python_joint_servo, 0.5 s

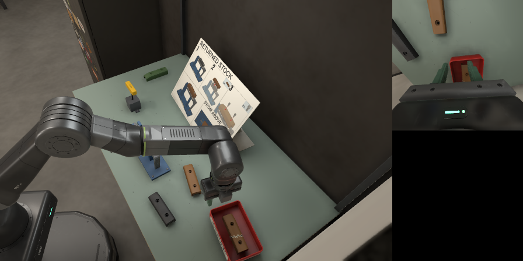R joints -6 59 42 0 79 -98, 753 5 93, 0 0 -100, 97 25 0, 47. Torso joints 394. Base. Camera 640 -331 865, 7 62 -78, 100 -8 2
arm.servo_j([-0.102, 1.034, 0.732, -0.002, 1.372, -1.717])
arm.gripper.move(0.047)
torso.move(0.394)
base.move(0.000, 0.000, 0.000)

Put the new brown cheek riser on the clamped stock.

arm.servo_j([-0.272, 0.920, 1.008, 0.003, 1.210, -1.517])
